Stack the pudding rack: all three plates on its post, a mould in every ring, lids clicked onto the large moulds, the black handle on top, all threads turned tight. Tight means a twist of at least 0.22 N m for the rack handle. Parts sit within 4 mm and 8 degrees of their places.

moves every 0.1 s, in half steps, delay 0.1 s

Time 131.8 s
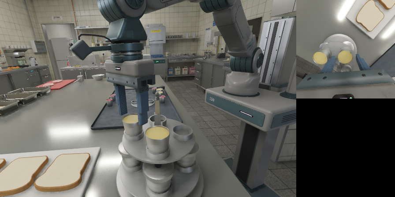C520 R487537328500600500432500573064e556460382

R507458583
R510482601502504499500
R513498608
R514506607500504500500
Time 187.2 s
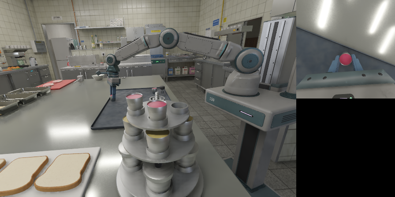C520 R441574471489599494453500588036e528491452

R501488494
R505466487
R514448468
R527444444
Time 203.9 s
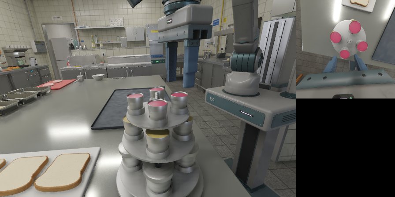C520 R513516326500600500466500594054e576441389

R506494599
R506514609
R506526609
R504530607
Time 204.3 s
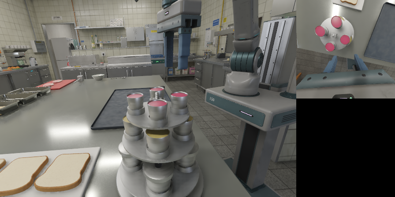C520 R515515347500600499466501594054e583434401

R506530609502502499500
R506530609
R506530609
R506528609
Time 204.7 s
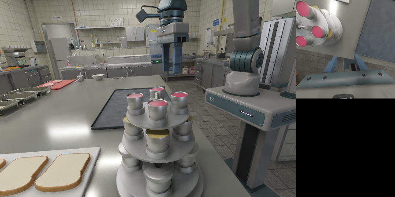C520 R516521367500600500467501594054e587430408

R507528610
R506530609
R506530609
R506528609
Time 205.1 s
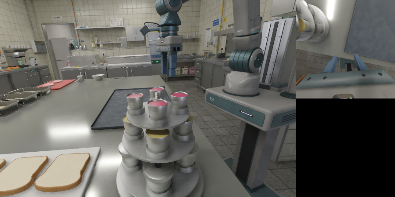C520 R518528392501600500467501594054e592428417

R506528609501502502500
R506530609
R506530609
R506530609
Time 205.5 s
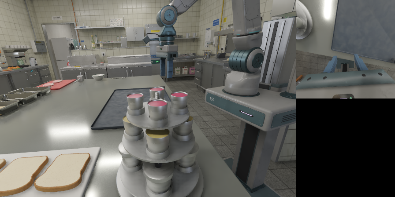C520 R519534415500600499468501595054e592427422

R506530609502500499500
R504530610
R506530609
R507530610
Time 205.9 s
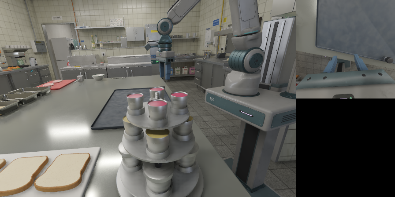C520 R520541438500600499468501595054e588428426

R507528610
R506528609502502499500
R506530609
R506530609
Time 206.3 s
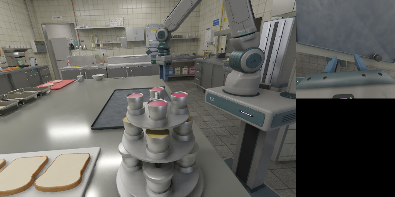C520 R522547460501600499468501595054e580431433

R506530609
R506528609
R506530606501502502500
R507532603
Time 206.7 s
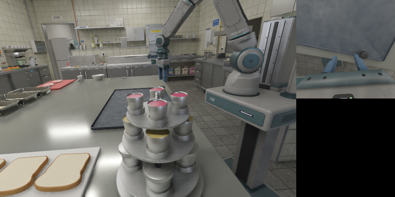C520 R523552480501600499468501595054e574435440

R505538587e462534544
R503544564e465532537
R501538536
hold
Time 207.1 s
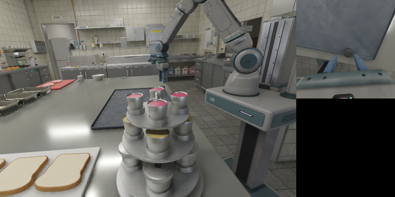C520 R524560498500600499469501595054e567442450

hold
hold
R500500500
R500510500
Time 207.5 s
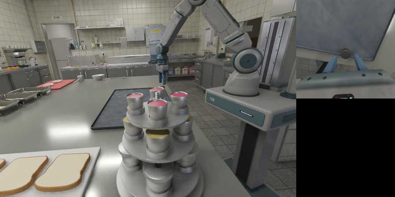C520 R524563500500600500469500595054e565443452

R499526498502500499500
R498538497
R499538498
R500532500
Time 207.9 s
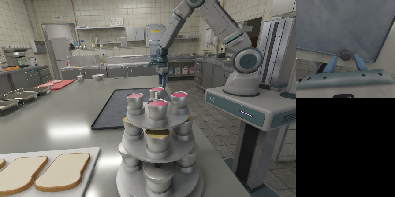C520 R524568500501600500469500595054e562446453

R500524500
R500514500
R502506499
hold
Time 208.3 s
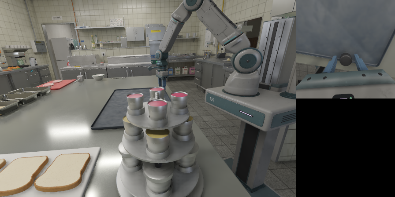C520 R524573500501600500469500595054e560447455

hold
hold
R500500500500500500460
R500500500500500500460
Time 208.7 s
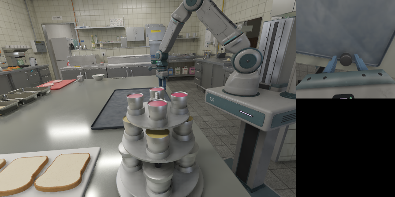C520 R524573500501600500469500595037e560447455

R500500500500500500463
hold
R500486500
R500460497
R498436484500498500500
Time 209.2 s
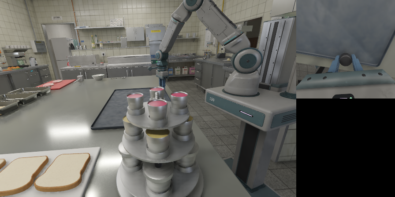C520 R524572500501600500469500595036e561447454

R495424462498496501500
R493430434500492500500
R490446409500488500500
R487460394499486498500
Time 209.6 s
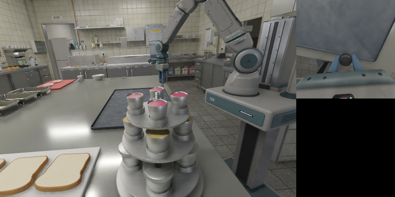C520 R523556490500600501465499594036e571437443

R486466390499486498500
R486466390500486500500
R488466389498486501500
R487468387497486500500
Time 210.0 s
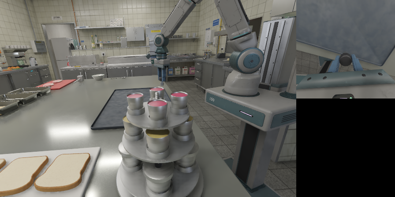C520 R520549467500600501456499590036e579432433

R485468388499486498500
R486468390500486500500
R488468389498486501500
R488468389498486501500
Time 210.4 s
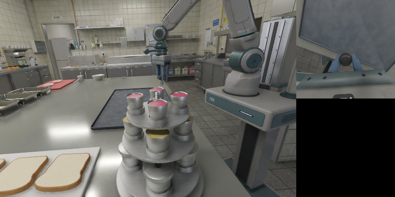C520 R517542444500600500447500585036e585429426

R486468390499486498500
R485466388499486498500
R486466390500486500500
R488468389498488501500
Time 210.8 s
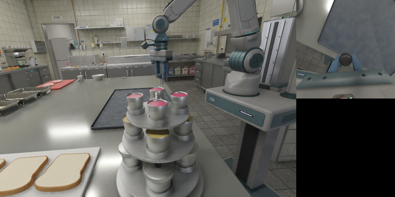C520 R514535421501600500439500579036e588429421

R488468389498488501500
R486468390499486498500
R486468390499486498500
R488468389500486500500
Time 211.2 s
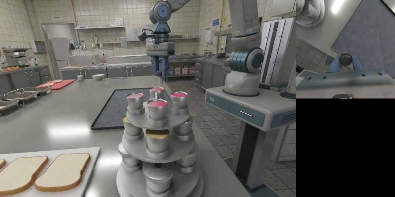C520 R511529400500600500432500574036e587429417

R488468389500486500500
R488468389498486501500
R486468390498486501500
R487468392498486501500
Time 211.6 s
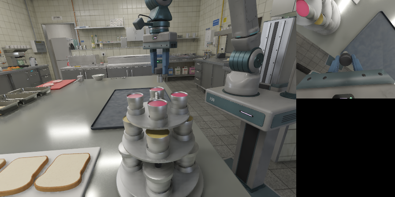C520 R508522374500600500424500565036e581432409

R488468389500486500500
R486468390500486500500
R486468390500486500500
R487468392497486500500
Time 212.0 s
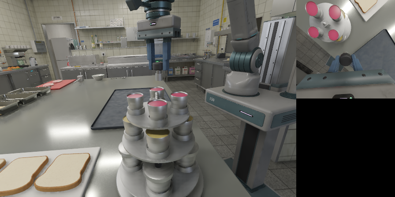C520 R505516354500600501419500558036e576436401

R489470390497486500500
R488484403500488500500
R490508424500490500500
R493518451
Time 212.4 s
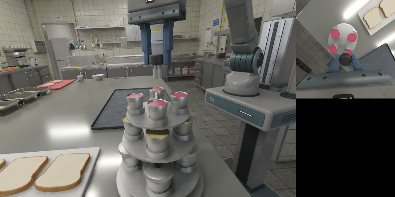C520 R502510332501600500413501550036e568445389

R498510480498498501500
hold
hold
hold
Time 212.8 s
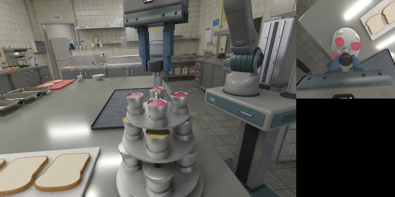C520 R502513325500600500412500548036e566449385

R498510501
R500518503
R498520501
R498514501
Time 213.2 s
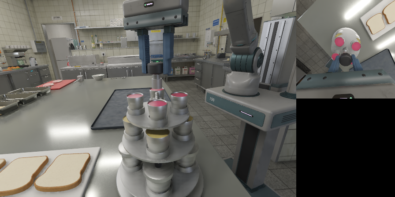C520 R501515326500600500412501548036e565449385

R500514500
R500514500
R500520500
R500524500
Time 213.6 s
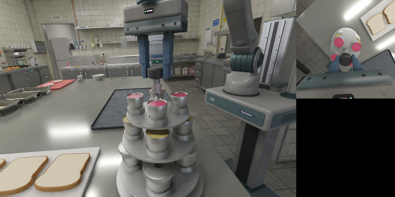C520 R501516326500600499412500548036e565449385

hold
hold
hold
R499510498
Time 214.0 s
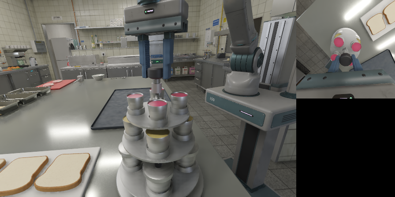C520 R501516326500600499412500548036e565449386

R499496498
R500482500
R501474502
R501480502
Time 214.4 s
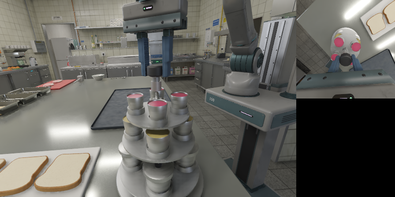C520 R501514326500600500412500548036e566449386

hold
hold
hold
R502506499
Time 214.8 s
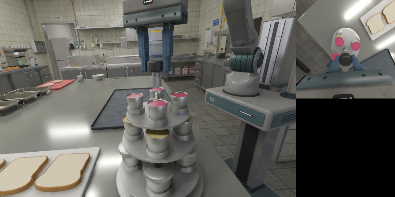C520 R501513326500600500412500548036e566449385

R502516499
R502518499
R500514500
R500512500
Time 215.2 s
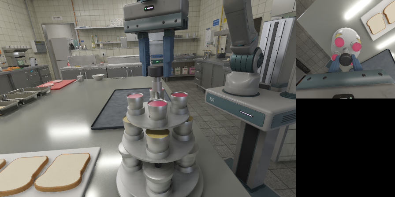C520 R501516325500600500412500548036e565449385

R500514500
R500514500
R500512503
hold
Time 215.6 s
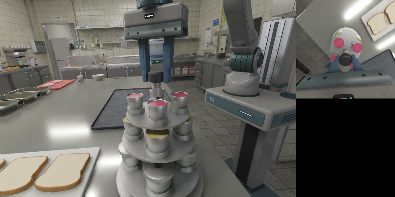C520 R501519325500600500412501548036e565450385

R501502502
hold
hold
R502500503502546499500
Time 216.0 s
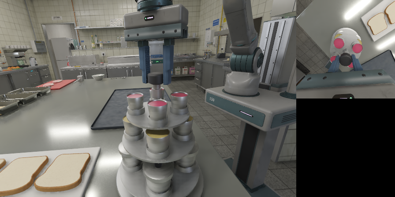C520 R501519325500600500412500548036e565450385

R501500504502590499500
R502500503502610499500e518500477
R502500503500614497500
R502500503500614497500
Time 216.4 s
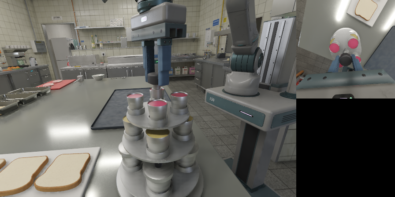C520 R501519325500600500465500594036e568450381

R502500503499614498500
R501500502499614498500
R501500502499614498500
R501500502499614498500
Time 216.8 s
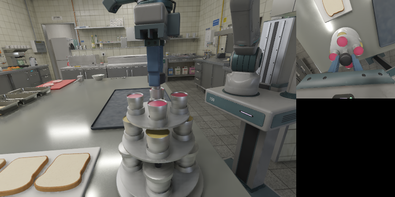C520 R501519325500600500535500594036e570450379

R501500502499612498500
R501500502500612500500
R501500502500612500500
R501500502500612500500
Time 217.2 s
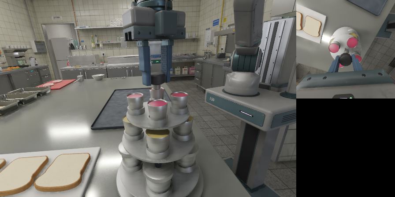C520 R501519325501600500596499529036e574451375

R501500502500612500500
R501500502499612498500
R501500502499608498500
R501500502500590497500
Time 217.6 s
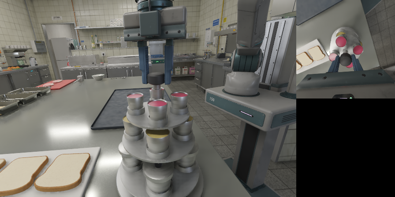C520 R501519325500600499587500451036e577452371

R501500502500570497500
R501500502499558498500
R501502502499552498500e516518471
R501500502499532498500
